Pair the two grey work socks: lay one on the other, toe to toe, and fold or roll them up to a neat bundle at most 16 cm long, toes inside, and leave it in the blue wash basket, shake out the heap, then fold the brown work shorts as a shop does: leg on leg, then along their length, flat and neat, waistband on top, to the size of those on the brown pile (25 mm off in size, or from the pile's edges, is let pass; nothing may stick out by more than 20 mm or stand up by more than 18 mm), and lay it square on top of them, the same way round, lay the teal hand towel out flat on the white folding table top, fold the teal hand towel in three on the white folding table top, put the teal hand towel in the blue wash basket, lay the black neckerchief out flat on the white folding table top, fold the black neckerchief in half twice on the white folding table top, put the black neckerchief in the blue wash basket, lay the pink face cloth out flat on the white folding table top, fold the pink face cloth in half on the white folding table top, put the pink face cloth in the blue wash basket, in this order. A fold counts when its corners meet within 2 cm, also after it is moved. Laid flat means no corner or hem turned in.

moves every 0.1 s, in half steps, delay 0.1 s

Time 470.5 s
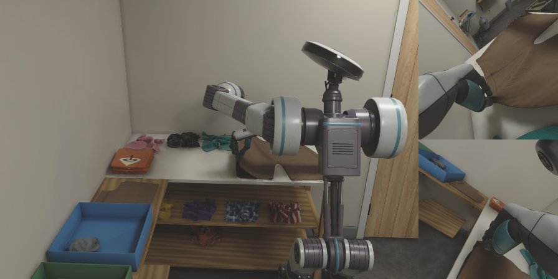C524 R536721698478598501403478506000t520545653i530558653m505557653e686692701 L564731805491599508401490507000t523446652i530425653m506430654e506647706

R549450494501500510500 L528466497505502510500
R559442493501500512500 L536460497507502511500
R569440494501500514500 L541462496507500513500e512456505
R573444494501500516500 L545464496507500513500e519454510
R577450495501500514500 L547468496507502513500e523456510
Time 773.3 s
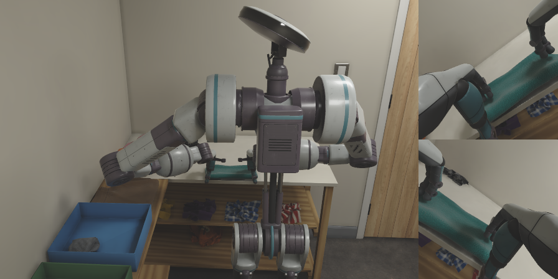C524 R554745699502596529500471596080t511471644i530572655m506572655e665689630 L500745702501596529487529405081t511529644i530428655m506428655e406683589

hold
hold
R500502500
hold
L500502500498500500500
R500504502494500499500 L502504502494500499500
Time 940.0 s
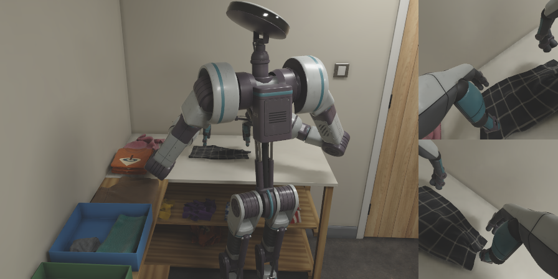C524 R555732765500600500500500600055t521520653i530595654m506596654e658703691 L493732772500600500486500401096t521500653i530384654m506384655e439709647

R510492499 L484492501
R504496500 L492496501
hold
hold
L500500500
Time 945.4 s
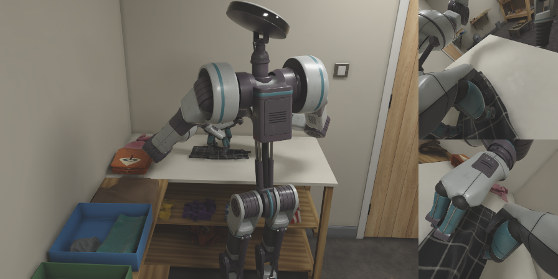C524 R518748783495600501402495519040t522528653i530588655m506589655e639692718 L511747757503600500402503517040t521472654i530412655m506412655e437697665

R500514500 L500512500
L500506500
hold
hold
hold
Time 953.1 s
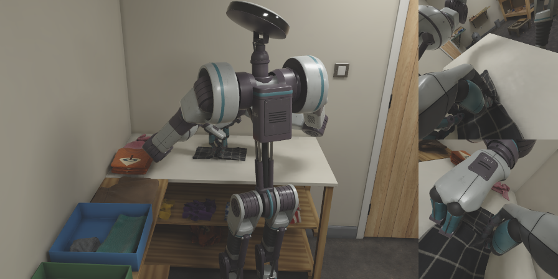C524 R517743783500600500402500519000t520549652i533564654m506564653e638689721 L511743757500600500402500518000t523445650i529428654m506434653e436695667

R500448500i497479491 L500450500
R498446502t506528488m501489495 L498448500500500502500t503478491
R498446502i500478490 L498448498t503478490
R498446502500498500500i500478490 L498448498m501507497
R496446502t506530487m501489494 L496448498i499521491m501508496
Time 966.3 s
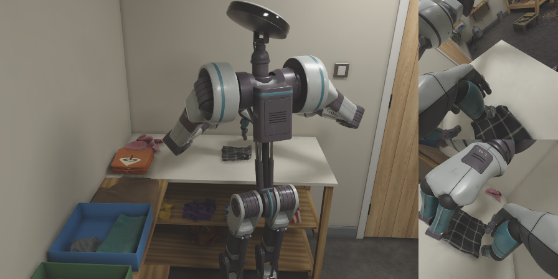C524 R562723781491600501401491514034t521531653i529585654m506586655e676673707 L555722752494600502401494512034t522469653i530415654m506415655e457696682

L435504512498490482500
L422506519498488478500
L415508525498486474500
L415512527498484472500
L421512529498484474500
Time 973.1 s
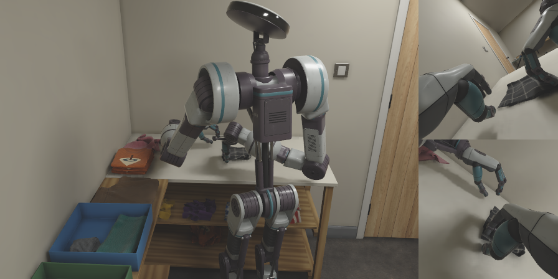C524 R524750743500600505498494600024t521535653i530580654m506580654e628724670 L506738791564574518429567480034t522469653i530415654m506415655e455705669

hold
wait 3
R500502500
hold
R500502500
R500502500
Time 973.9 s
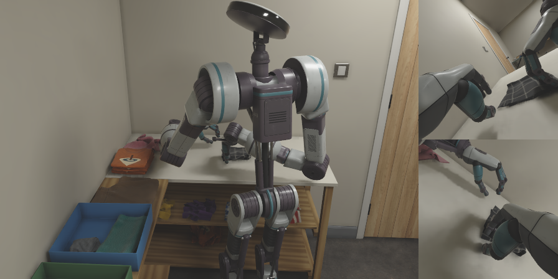C524 R524751742500600506498494600024t521536653i530580654m506580654e628724670 L506738791564574518429567480034t522469653i530415654m506415655e455705669

R500504500
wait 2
Rt500503500i500498500m500497500
R500502502t500504500i500496500m500495500
R502502504
R501500506t500504500i500496500m500495500
Rt500504500i500496500m500495500
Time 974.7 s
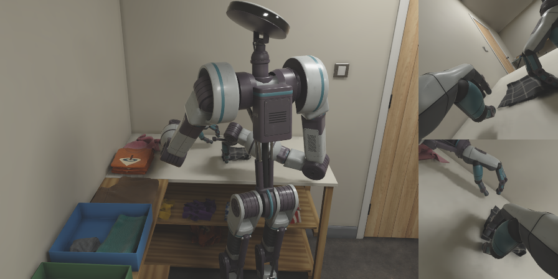C524 R524751743500600505498495600016t521539653i530576654m506575654e628724670 L506738791564574518429567480034t522469653i530415654m506415655e455705669

R500500504t500504500i500496500m500495500
Rt500504500i500496500m500495500
R500498502t500504500i500496500m500495500
R500498502t500504500i500496500m500495500
R500498504t500504500i500496500m500495500
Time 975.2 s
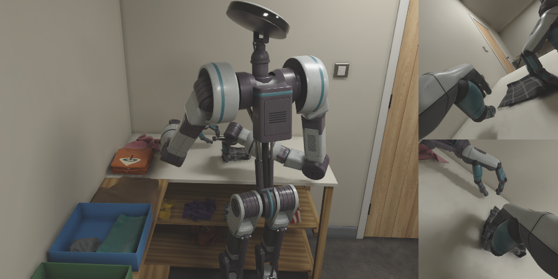C524 R524750744500600506498494600002t522545653i530569654m506567655e628724670 L506738791564574518429567480034t522469653i530415654m506415655e455705669

Rt500504500i500495500m500495500
Rt500504500i500495500m500495500
R500502500t500505500i500494500
R500504500t500503499m500498499
Rt501516495i500490496m500494497
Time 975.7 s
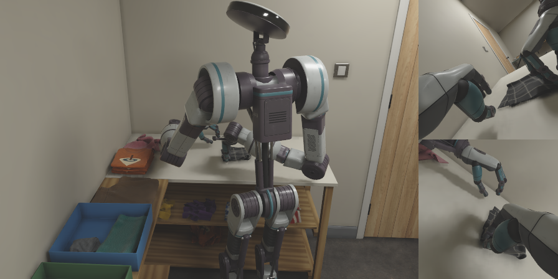C524 R524750744500600506498494600000t522546655i530565656m506563656e628724671 L506738791564574518429567480034t522469653i530415654m506415655e455705669

Rt503529489i499482492m501490495
Rt504538484i498477489m502487493
hold
hold
hold
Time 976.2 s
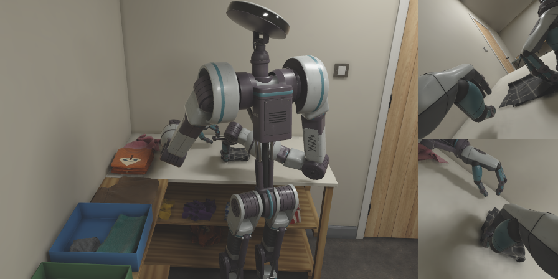C524 R524751744500600506498494600000t524548654i532565655m509560654e628724671 L506738791564574518429567480034t522469653i530415654m506415655e455705669

Rm498489494
hold
hold
hold
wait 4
R500496500502500500500
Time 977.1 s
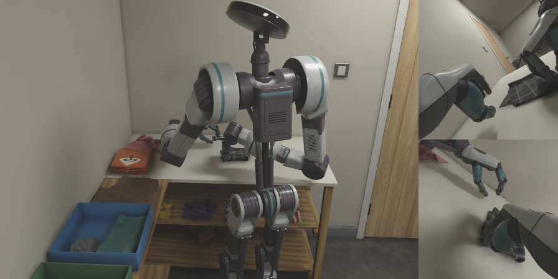C524 R524751744500600506498494600000t523549654i532565656m506556652e628724671 L506738791564574518429567480034t522469653i530415654m506415655e455705669

R500490500506500501500
R502484500510500501500
R502476498514500499500
R502470498518500500500
R502468500520500500500
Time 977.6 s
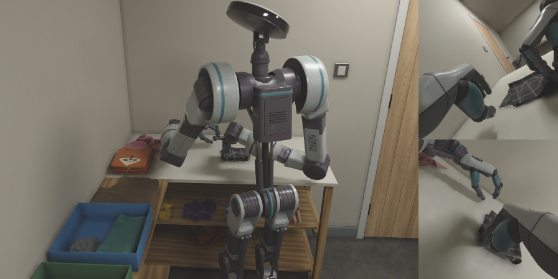C524 R524746744500599516498484599000t523549654i532565656m506555652e630724670 L506738791564574518429567480034t522469653i530415654m506415655e455705669

R504470500520500502500
R506470501520500500500
R508472503520500500500e518494502
R508470505520500500500e518494504
R510476503518500500500e518494500
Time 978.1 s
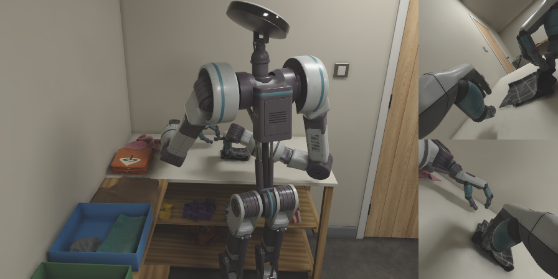C524 R525737746499594533498467594000t523549654i532565656m506555652e634723669 L506738791564574518429567480034t522469653i530415654m506415655e455705669

R510480503516500501500e516496497
R508484503512500501500
R506490503508500501500
hold
hold
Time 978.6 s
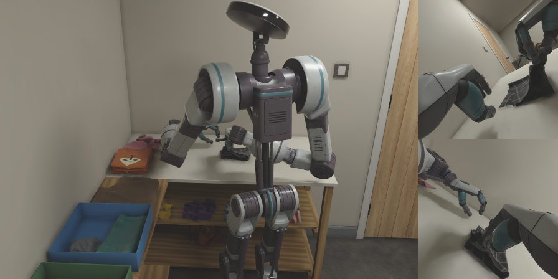C524 R527733747498591542498458591000t523549654i532565656m506555652e637722669 L506738791564574518429567480034t522469653i530415654m506415655e455706669

hold
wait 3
L502500500e486492499
Le468482499
L500498500e456474502
L500500498500500498500e456472502
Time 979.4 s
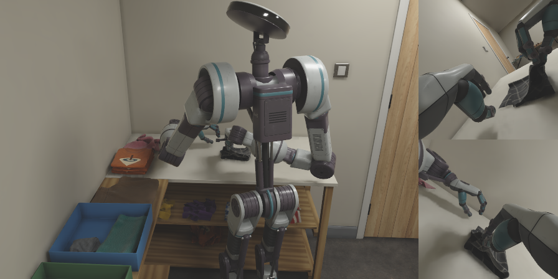C524 R527734747498591542498458591000t523549654i532565656m506555652e637722669 L506738791564575518428567479034t522469653i530415654m506415655e449702669

Le455472504
Le459470506
L502500500e461470509
Le467472509
hold
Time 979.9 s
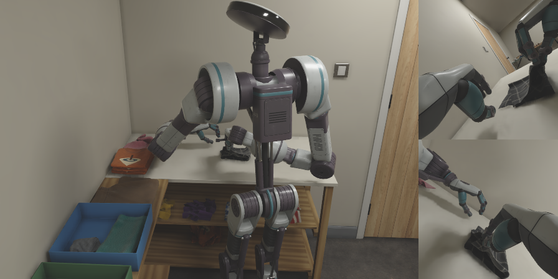C524 R527734747499591542498458591000t523549654i532565656m506555652e637722669 L506738791565574518429567479034t522469653i530415654m506415655e439695671

hold
hold
L500500498t500501500i500499500m500499500
L498500496496498500500t500504500i500496500m500496500
R500498500 L497500494494496497500t500508500i500492500m500492500
R500496500 L497498490490492495500t500510500i500490500m500490500
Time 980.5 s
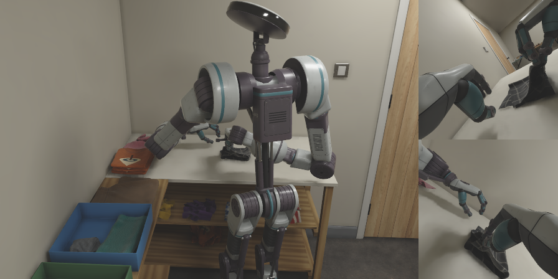C524 R527734747499591542498458591000t523549654i532565656m506555652e637722669 L506738791565574518429567477039t522472653i530412654m506412655e438695670

R500496500 L495498486486488495500t500509500i500491500m500491500
R498494500502502498500 L494498481482486494500
R498492500 L494496477481486492500e475504466
R498494500 L496500476479484490500e473504461
R500494502 L496500476479484490500
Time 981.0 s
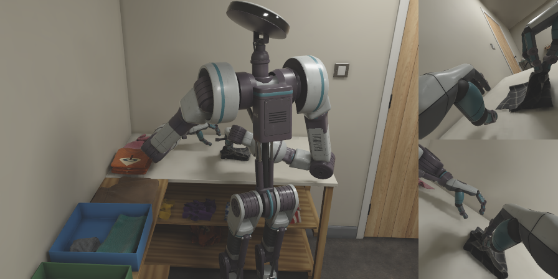C524 R527732747500591542499458591000t523549654i532565656m506555652e636722669 L505737786567573515436566461059t521482653i530402654m506402655e432696662

R500494502 L496500474479484492500
R500492502 L496498474479484492500
R500492500 L497500472479484492500
R500492500 L498502472479484490500
R500492500 L499500470481484492500
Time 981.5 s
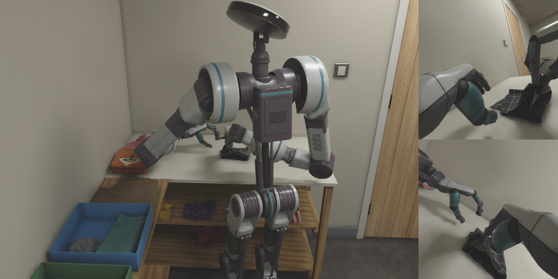C524 R527730747500591542499458591000t523549654i532565656m506555652e635722670 L504738779570570511448561439060t521482653i530402654m506402655e426697651

R500492500 L499500470481484492500
R500492500 L501502468479484492500
R498492500 L505504468479486490500
R498492502 L509502467479486490500e473488467
R500494502 L511506465479484492500
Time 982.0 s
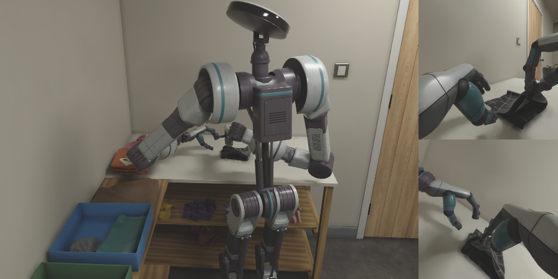C524 R527728747499591542499458591000t523549654i532565656m506555652e634723670 L505738771574566508463551423060t521482653i530402654m506402655e419696642

R500492502 L513506465481484492500
R500492500 L517508463481484492500
R498492502 L517508463481486492500
R498492502 L515504469483488492500
R500494502 L512504477488492495500
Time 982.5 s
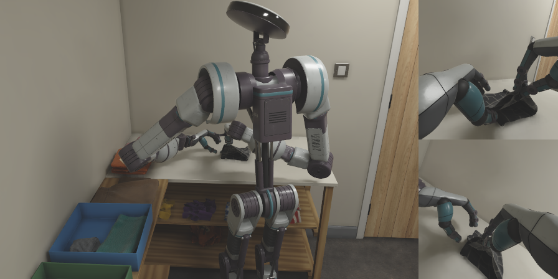C524 R526726748499591543498457591000t523549654i532565656m506555652e634723671 L509739762578562507477538410060t521482653i530402654m506402655e413692635

L509504485492494497500
L505502492
hold
hold
hold
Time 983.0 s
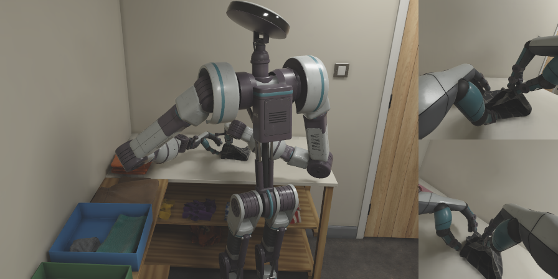C524 R527726748500591542499458591000t523549654i532565656m506555652e634723671 L510740759579561507482534408060t521482653i530402654m506402655e412691634

L504500498
L510502497498500500500
L516504495
L520506496e501498508
L524506496e503500510
L528506497e505502510
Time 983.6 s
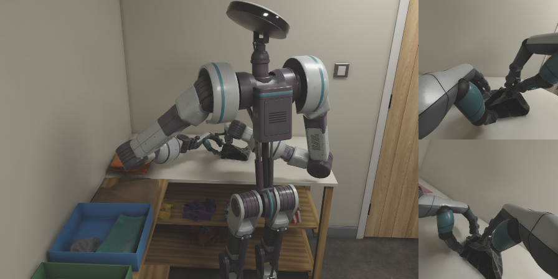C524 R527726748500591543499457591000t523549654i532565656m506555652e634723671 L514741758579561506482533407060t521482653i530402654m506402655e412691635

L530508497e507504513
L532508499
L532506503
L530504507
L519502514
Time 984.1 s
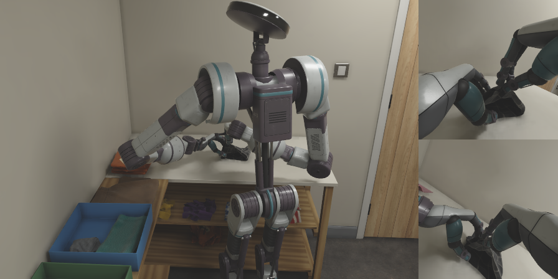C524 R527726748500591543499457590000t523549654i532565656m506555652e634723671 L522743758579561506482533407060t521482653i530402654m506402655e414692639

L510500519
L506498527
L505500531
L503498534
L501496534
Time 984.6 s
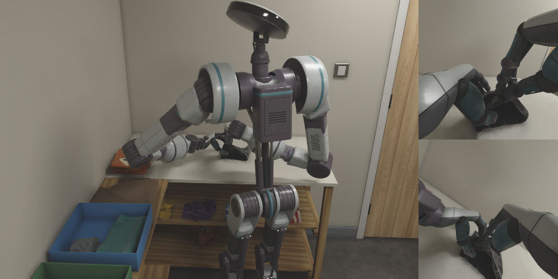C524 R527726748500591543499457591000t523549654i532565656m506555652e634723671 L524743764579561506481533407060t521482653i530402654m506402655e418693645

L501496532
L499498530e510496525
L500498526
L500496524
R500500500 L500500518
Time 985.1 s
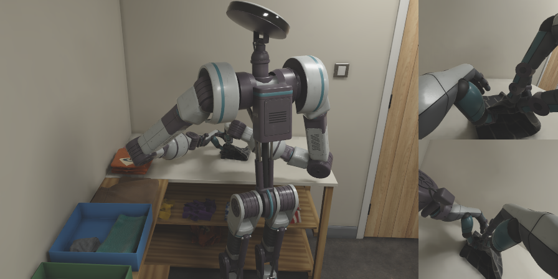C524 R526726748500590543499457590000t523549654i532565656m506555652e634723671 L525742772579561506481533408060t521482653i530402654m506402655e420693650

L499498514
hold
hold
hold
hold
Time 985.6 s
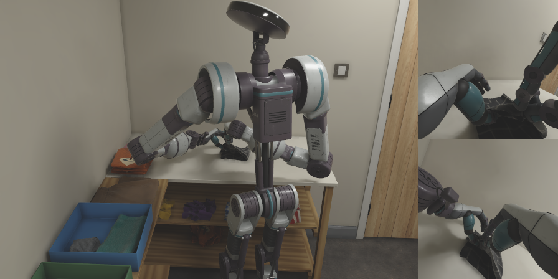C524 R526726748500591542498458591000t523549654i532565656m506555652e634723671 L524741774579561506482533408060t521482653i530402654m506402655e421693651

L500502502t500495500i500503500m500504499
L499502506t500491500i500507500m500508499
L499502508t500489500i500510500m500510500
L499502508t500489500i500511500m500511500
L499504506t500490500i500511500m500510500
L501504506t500498500i500502500m500501500
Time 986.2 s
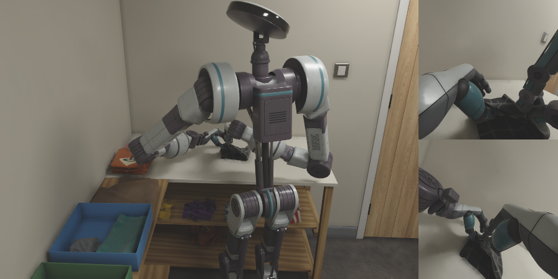C524 R527726748500591542499458591000t523549654i532565656m506555652e634723671 L524742776579561506482533408035t522469653i530414655m506414654e422693652

L499502506t501488497i500508498m500504499
L499502506t499500500i500502500m500502500
L497502506t499500500i500501500m500501500
L499504506t501491498i500506499m500503499
L499504508t500502501i500500501m500501501
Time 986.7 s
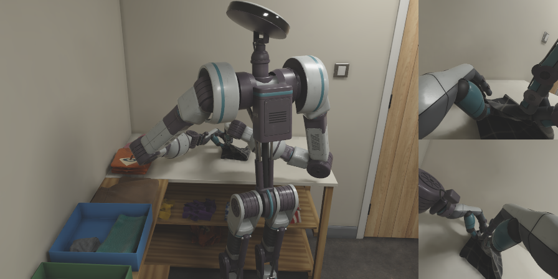C524 R527726748500591542499458591000t523549654i532565656m506555652e634723671 L524743777579561506482533408025t521464653i530420654m506418654e423694653

L499502506t500498500i500501500m500501500
L500500504t499505502i500497501m500500501
hold
hold
Lt500501500
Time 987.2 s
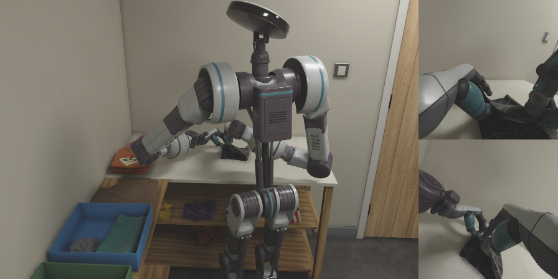C524 R526726748500591542499458591000t523549654i532565656m506555652e634723671 L524743778579561506482533408023t521464653i530420655m506420655e424694654

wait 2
Lt500495500i500504500m500504500
Lt500494500i500505500m500505500
Li500506500m500506500
Lt500495500i500506500m500506500
Lt500495500i500506500m500506500
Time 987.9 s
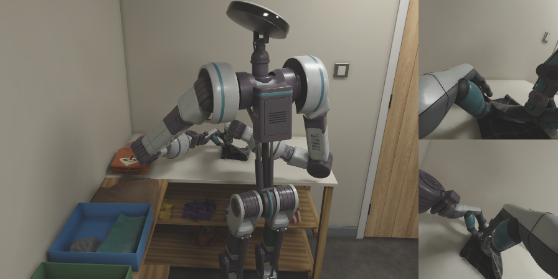C524 R527726748500591542499458591000t523549654i532565656m506555652e634723671 L524743778579561506482533408013t521459653i530426655m506426655e424694654

Lt500495500i500506500m500506500
Lt500495500i500506500m500506500
Lt500495500i500506500m500506500
Lt500495499i500507499m500506499
Lt500493499m500506499
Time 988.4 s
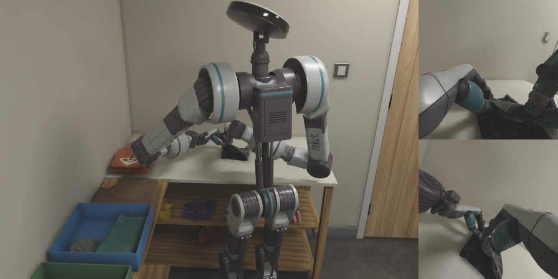C524 R527726748500591542499458591000t523549654i532565656m506555652e634723671 L524743778579561506482533408000t521454654i530433656m506434655e424694654

Lt501491497i500507497m500503498
Lt502478492i499515494m501507496
Lt504466486i498523490m501511494
Lt504463484i498526489m501511494
hold
